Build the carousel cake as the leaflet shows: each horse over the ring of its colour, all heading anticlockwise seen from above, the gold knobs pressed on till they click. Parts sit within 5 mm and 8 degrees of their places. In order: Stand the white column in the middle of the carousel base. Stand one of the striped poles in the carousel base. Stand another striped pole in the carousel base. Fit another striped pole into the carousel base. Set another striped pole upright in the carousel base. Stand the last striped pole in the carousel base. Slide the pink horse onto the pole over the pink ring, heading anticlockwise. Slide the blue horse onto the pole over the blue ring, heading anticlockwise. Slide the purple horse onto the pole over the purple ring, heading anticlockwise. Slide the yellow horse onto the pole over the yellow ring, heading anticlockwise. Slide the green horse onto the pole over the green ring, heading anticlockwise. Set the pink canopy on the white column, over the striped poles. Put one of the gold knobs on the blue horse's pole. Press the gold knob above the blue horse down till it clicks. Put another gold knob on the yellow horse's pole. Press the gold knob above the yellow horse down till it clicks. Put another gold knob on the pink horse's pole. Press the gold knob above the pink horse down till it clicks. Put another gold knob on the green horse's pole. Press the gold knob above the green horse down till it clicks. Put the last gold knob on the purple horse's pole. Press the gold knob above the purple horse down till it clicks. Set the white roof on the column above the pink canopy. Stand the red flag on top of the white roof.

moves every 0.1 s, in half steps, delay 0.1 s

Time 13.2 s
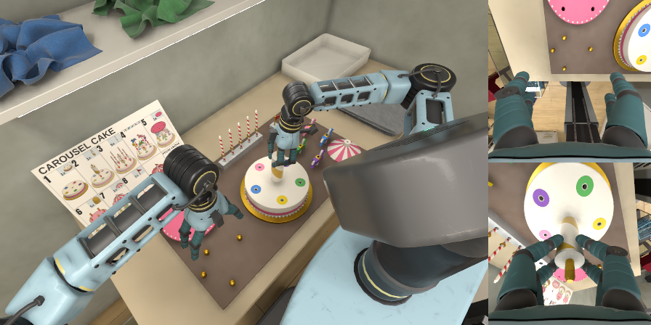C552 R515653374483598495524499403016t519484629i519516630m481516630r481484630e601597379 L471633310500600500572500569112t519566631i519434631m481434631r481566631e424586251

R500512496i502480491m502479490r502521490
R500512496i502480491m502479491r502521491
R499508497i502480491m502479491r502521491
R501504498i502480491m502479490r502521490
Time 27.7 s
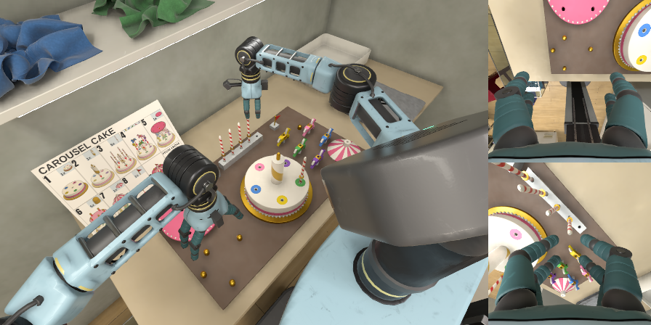C552 R496650428501600500502500600029t518478631i519523631m481522631r481478631e558597382 L471633310500600500572500569112t519566631i519434631m481434631r481566631e424586251

R498542499t500505498i500492498m500493498r500509498
R498536499t500501500i500499500m500499500r500501500
R499526497502500501500
R499512497
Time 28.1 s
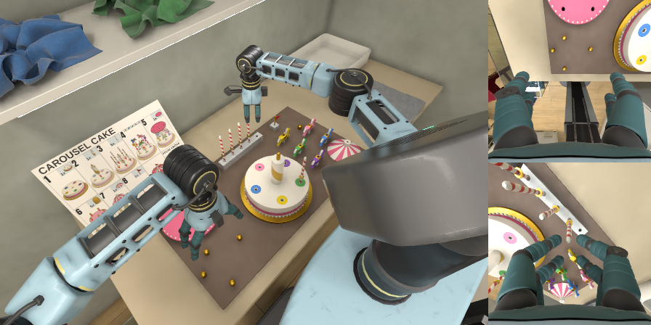C552 R496657428500600499501501600018t518482630i519516630m481517630r481484631e557600382 L471633310500600500572500569112t519566631i519434631m481434631r481566631e424586251

R502504497
R502500497
hold
hold
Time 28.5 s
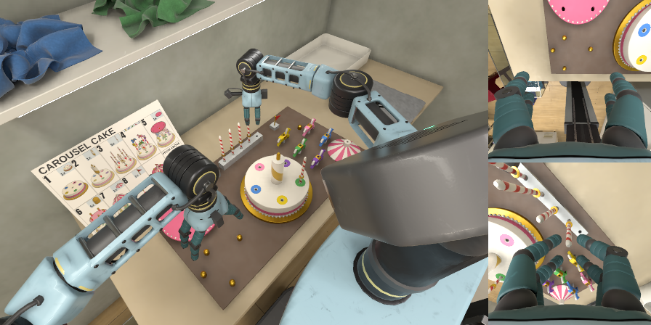C552 R496659428500600500501500600021t518481631i519518631m481518631r481482631e558600382 L471633310500600500572500569112t519566631i519434631m481434631r481566631e424586251

R500500496t500506500i500495500m500494500r500505500
hold
R503500495t500506500i500495500r500505500
Rt500506500i500495500m500494500r500505500
Rt500506500i500495500m500494500r500505500
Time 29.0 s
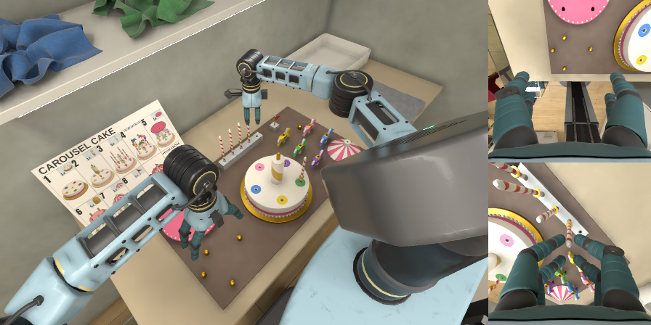C552 R496659428500600500501500600010t518487631i519513631m481513631r481486631e558601382 L471633310500600500572500569112t519566631i519434631m481434631r481566631e424586251

Rt500506500i500495500m500494500r500505500
Rt500501500i500499500m500494500r500505500
R499496497t500500499r500505500
R499480497t500505498i500495498m500497499r500503499
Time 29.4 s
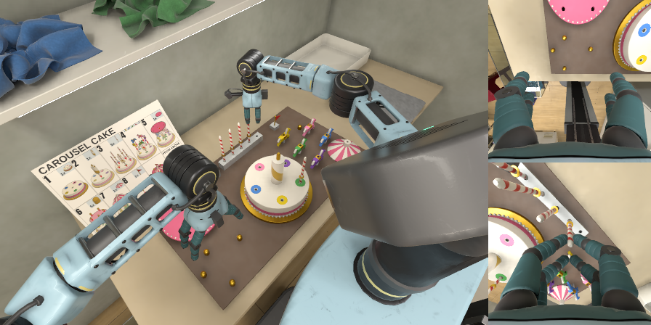C552 R496659428500600500501500600005t518491632i519512632m481507631r481492631e558601382 L471633310500600500572500569112t519566631i519434631m481434631r481566631e424586251

R500460496t500509497i500489496m500492496r500508496
R505434492t500513495i500483493m500486492r500514493
R513420484t500512494i500481491m500485491r500515492e516462501
R534422462i500481491e551460506
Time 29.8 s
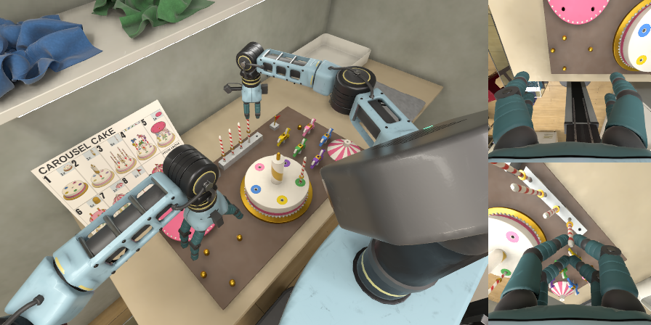C552 R496651428499600500501500600002t518493631i519511632m481505631r481493631e559598382 L471633310500600500572500569112t519566631i519434631m481434631r481566631e424586251

R555434438
R574452415t500511495
R586464403
R591472397
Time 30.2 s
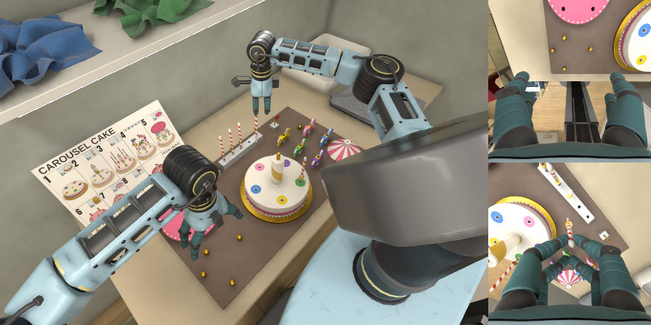C552 R507640415499600501501499600002t518493631i519511632m481505630r481494630e578592384 L471633310500600500572500569112t519566631i519434631m481434631r481566631e424586251

R592476395
R588480397
R580486406
R562500426
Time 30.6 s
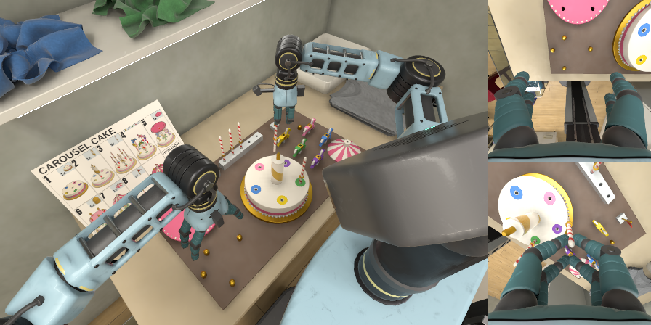C552 R521636400499600502501498600002t518493631i519511632m481505630r481494630e593593381 L471633310500600500572500569112t519566631i519434631m481434631r481566631e424586251

R543514449
R523520472
R509516487
R502508494
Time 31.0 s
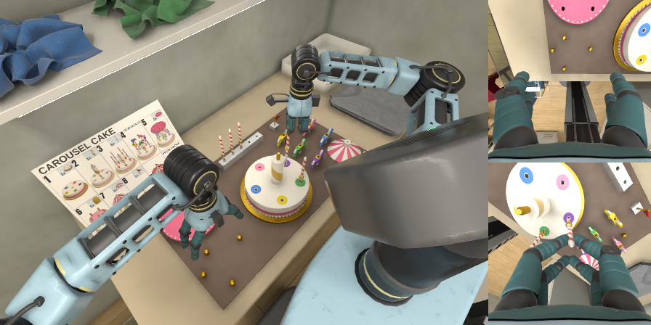C552 R528639391499600501501499600002t518493631i519511632m481505630r481494630e603595378 L471633310500600500572500569112t519566631i519434631m481434631r481566631e424586251

hold
hold
hold
R500500496
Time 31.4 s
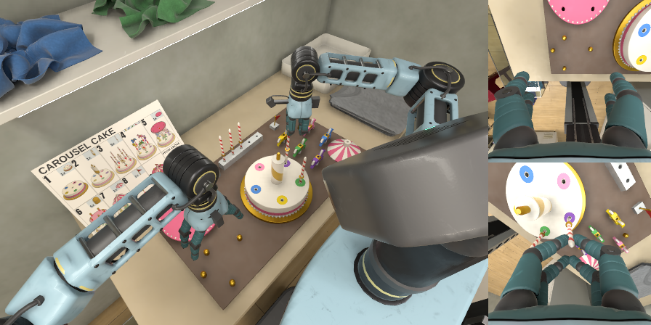C552 R528639391500600500501500600002t518493631i519511632m481505630r481494630e603595378 L471633310500600500572500569112t519566631i519434631m481434631r481566631e424586251

R500502496502500501500
R499504494504500500500
R499504494
R499504494504500500500
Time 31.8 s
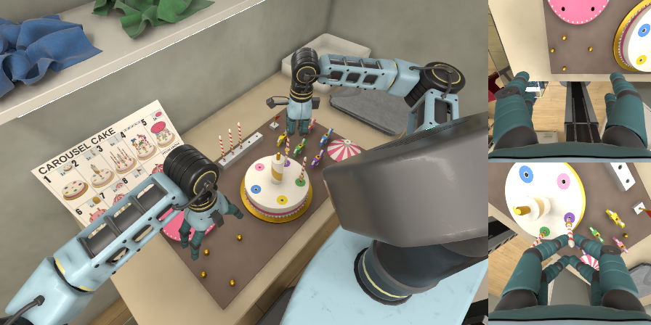C552 R528640391499600502501498600002t518493631i519511632m481505630r481494630e604596378 L471633310500600500572500569112t519566631i519434631m481434631r481566631e424586251

R502506494504500500500
R502508494
R500510496
R499512497
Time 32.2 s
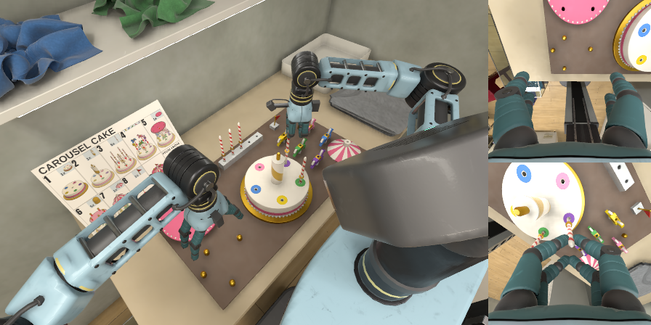C552 R528641390499600504501496600002t518493631i519511632m481505630r481494630e604596377 L471633310500600500572500569112t519566631i519434631m481434631r481566631e424586251

R499512497
R499512497
R501512498
R502512497
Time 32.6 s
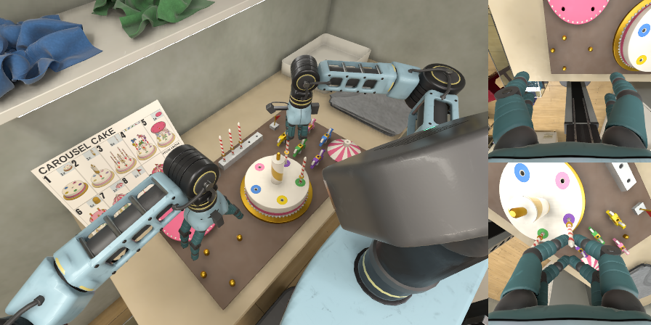C552 R528644391499600504501496600002t518493631i519511632m481505630r481494630e604596377 L471633310500600500572500569112t519566631i519434631m481434631r481566631e424586251

R500512496
R500512496
R499512497
R499512497t500510496i500480491
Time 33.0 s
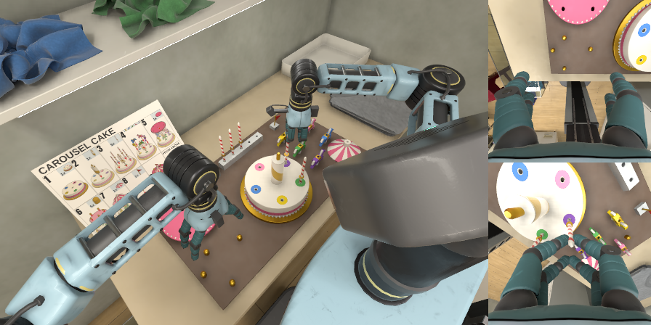C552 R528646390499600504501496600002t518493631i519511632m481505630r481494630e604597377 L471633310500600500572500569112t519566631i519434631m481434631r481566631e424586251

R499512497
R499512497
R501510498
R502510497
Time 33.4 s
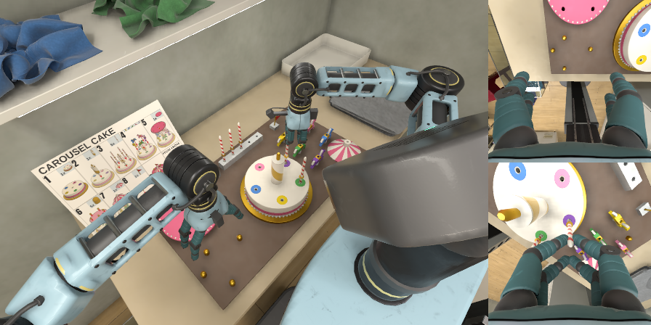C552 R528649391499600504501496600002t518492632i519510631m481505630r481494630e604598377 L471633310500600500572500569112t519566631i519434631m481434631r481566631e424586251

R502512497502500501500
R500510496
hold
hold
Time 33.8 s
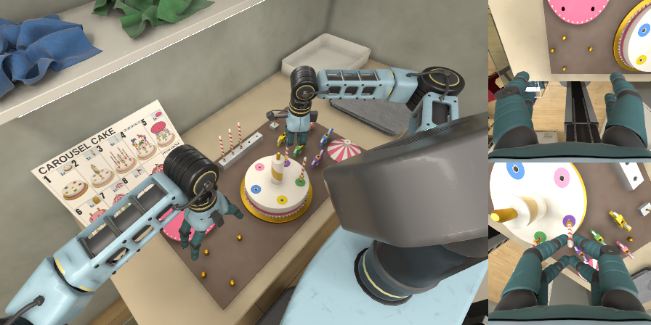C552 R528650390499600504501496600002t518492632i519510631m481505630r481494630e605598377 L471633310500600500572500569112t519566631i519434631m481434631r481566631e424586251

hold
R500502500
hold
Rt500506498i500490496m500493497r500507497
R501500498t500499500i500499500m500499500r500499500
R501490498t500498500i500502500m500502500r500498500
R501472498t500496500i500504500m500504500r500496500
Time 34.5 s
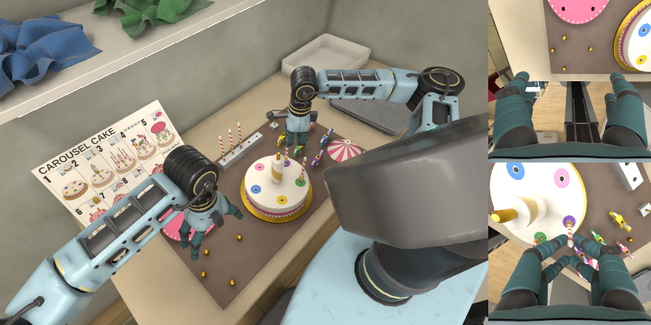C552 R528650390498600504501496600004t518491632i519511632m481506631r481492631e605598377 L471633310500600500572500569112t519566631i519434631m481434631r481566631e424586251

R498450499t500490499i500510499m500511500r500491500
R494430501500498500500t500485499i500514499m500515500r500486500e485476505
R477432514498494499500t500489499i500509499m500513500
R453454532498490499500m500509500
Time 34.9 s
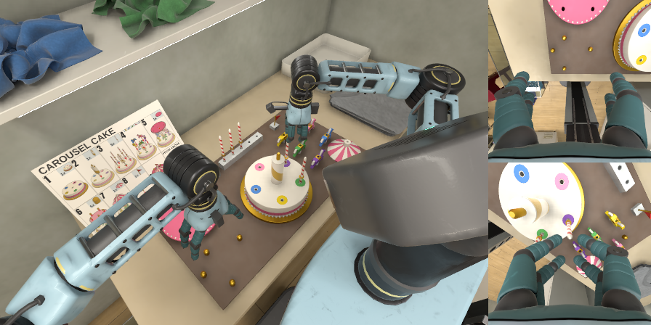C552 R527640392498600504500496600029t518477631i519523631m481518631r481481631e603595378 L471633310500600500572500569112t519566631i519434631m481434631r481566631e424586251

R428486553497486498500t500499500
R407514571497480498500
R396532580498478499500
R389540583498476499500
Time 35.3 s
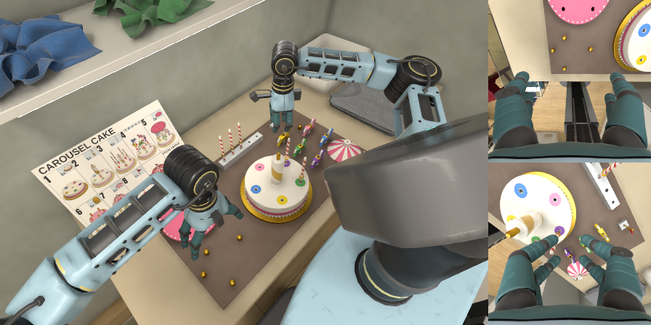C552 R515639401500600501491499600031t518476631i519524631m481523631r481478631e591593382 L471633310500600500572500569112t519566631i519434631m481434631r481566631e424586251

R391542580500476500500
R399538575500480500500
R415532562502486501500
R436524547502492501500
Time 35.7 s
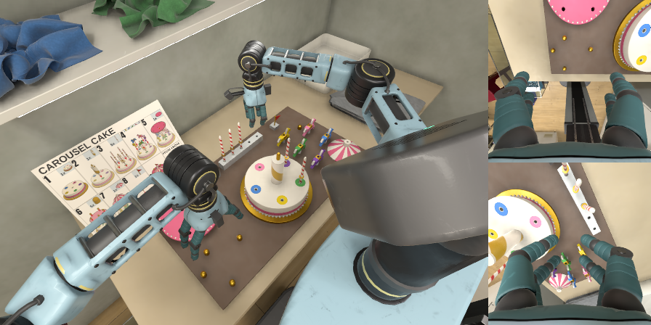C552 R496646415501600498478502598031t518476631i519524631m481523631r481477631e568595384 L471633310500600500572500569112t519566631i519434631m481434631r481566631e424586251

R460516529
R477510516503498502500
R490504508
hold
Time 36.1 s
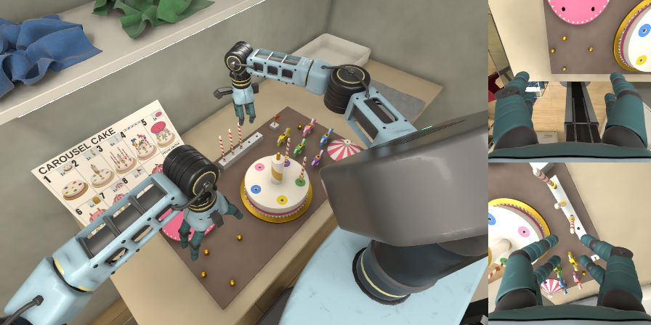C552 R489649421501600499476501597031t518476631i519524631m481523631r481477631e554596381 L471633310500600500572500569112t519566631i519434631m481434631r481566631e424586251

R500500500
hold
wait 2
R499510497t500505500i500496500m500496500r500504500
R499524497
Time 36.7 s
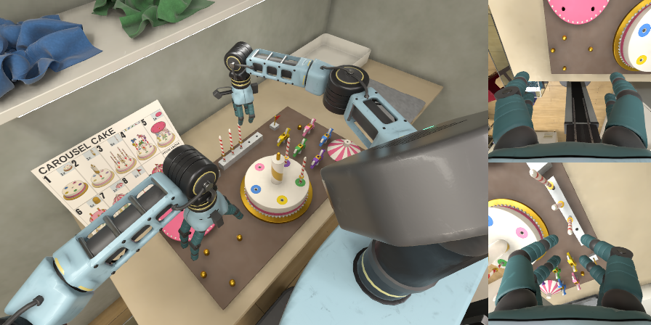C552 R488650421500600500475500597031t518476631i519524631m481523631r481477631e554596381 L471633310500600500572500569112t519566631i519434631m481434631r481566631e424586251

R498538499i500496500
R500542500i500497499m500497499r500503499
R500536500t500505499i500492498m500491498r500509498
R501526498t500502499i500497499m500497499r500503499
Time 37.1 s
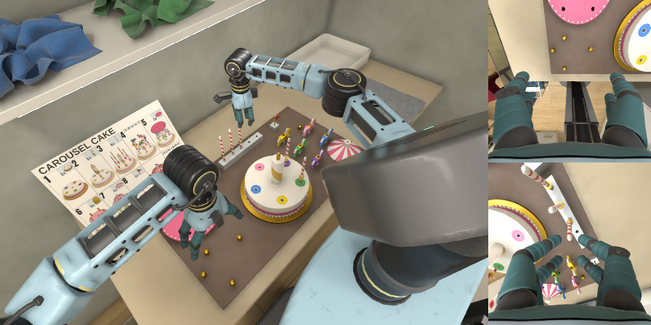C552 R488656422500600499475501597022t518481631i519519630m481519630r481482630e553600381 L471633310500600500572500569112t519566631i519434631m481434631r481566631e424586251

R501512498t500506498i500492498m500492498r500508498
Rt500498501i500503502m500504502r500496502
Rm500504502
Rr500494502
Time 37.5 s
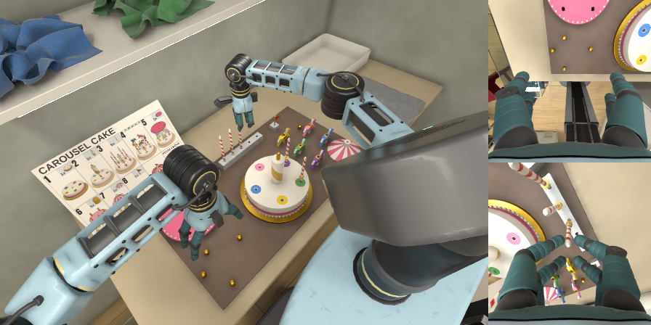C552 R487659422500600500476500597012t518486630i519514629m481513629r481487629e553600381 L471633310500600500572500569112t519566631i519434631m481434631r481566631e424586251

hold
Rt500499500i500501500
Rm500501500
Rt500505500i500494500m500494500r500506500
R502500497i500495500r500506500
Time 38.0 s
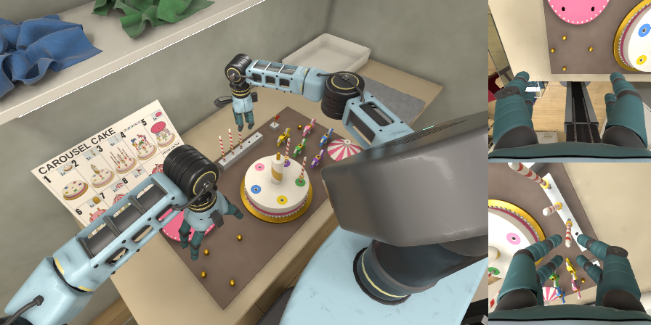C552 R488659422500600500475500597020t518482631i519518631m481518631r481481631e553600381 L471633310500600500572500569112t519566631i519434631m481434631r481566631e424586251

R503502495t500505500i500495500
Rt500505500i500494500m500494500r500506500
Rt500505500i500495500m500494500r500506500
Rt500505500i500495500m500494500r500506500
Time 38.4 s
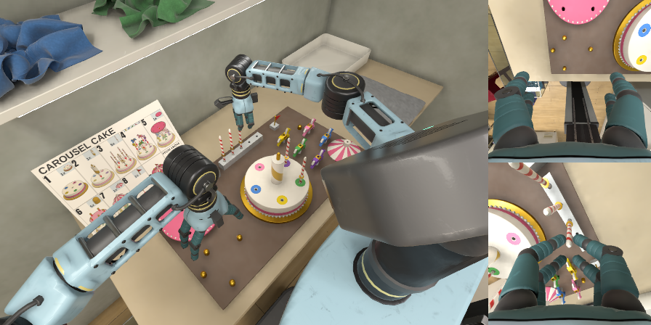C552 R488659421500600500475500597006t518489631i519511631m481510631r481489631e553600381 L471633310500600500572500569112t519566631i519434631m481434631r481566631e424586251

Rt500501500i500499500m500494500r500506500
Rt500503498i500495498m500497498r500503498
R501496498t500506497i500489495m500492496r500508496
R502480497t500511495i500483492m500487492r500513492
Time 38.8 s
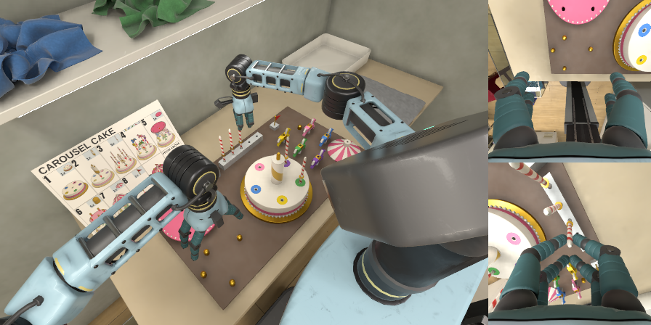C552 R488659422500600500475500597004t518490631i519511631m481506631r481493631e553600381 L471633310500600500572500569112t519566631i519434631m481434631r481566631e424586251

R502458497t500511495i500482491m500485492r500515492
R504434491i500483492r500514493
R508420484
R522420455e540460509
